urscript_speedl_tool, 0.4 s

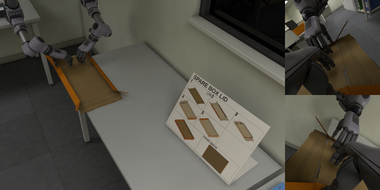R -499 1009 1458, 5 100 8, 95 -7 32, 63, tips 14 4 124, 24 82 126, 5 82 125, -14 83 122, -36 83 109. L -378 1011 1528, -9 100 0, 76 7 65, 64, tips 14 -3 124, 24 -82 125, 5 -83 125, -14 -83 122, -36 -83 110. Camera 1786, 0 66 75, 100 0 0

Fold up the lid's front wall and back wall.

speedl(in_tool([0.000, 0.000, 0.000, 0.00, 0.00, 0.00]), a=5) # right
rq_move(128) # right
set_thumb([0.000, -0.003, 0.000]) # right
set_index([0.000, 0.000, 0.000]) # right
set_middle([0.000, 0.000, 0.000]) # right
set_ring([0.000, 0.000, 0.000]) # right
set_little([0.000, 0.000, 0.000]) # right
speedl(in_tool([0.000, 0.000, 0.000, 0.00, 0.00, 0.00]), a=5) # left
rq_move(125) # left
set_thumb([0.000, 0.000, 0.000]) # left
set_index([0.000, 0.000, 0.000]) # left
set_middle([0.000, 0.000, 0.000]) # left
set_ring([0.000, 0.000, 0.000]) # left
set_little([0.000, 0.000, 0.000]) # left
